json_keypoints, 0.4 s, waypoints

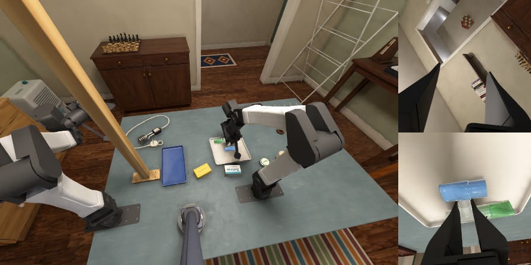R 308 -237 21, 31 3 -95, -4 100 2, 20. L 468 304 211, 81 -59 4, 51 67 -54, 74. Camera -85 -12 640, 62 -10 -78, -16 -99 0
{"right": {"points": [270.2, -240.1, 135.3, 308.6, -257.0, 21.1, 307.2, -216.9, 21.7]}, "left": {"points": [371.1, 374.9, 205.8, 492.2, 335.9, 185.5, 443.9, 273.0, 236.1]}}

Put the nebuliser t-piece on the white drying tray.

{"right": {"points": [270.9, -239.6, 133.6, 309.2, -264.0, 19.2, 307.2, -208.9, 20.1]}, "left": {"points": [371.0, 374.8, 205.6, 492.1, 335.6, 185.3, 443.7, 272.8, 235.8]}}
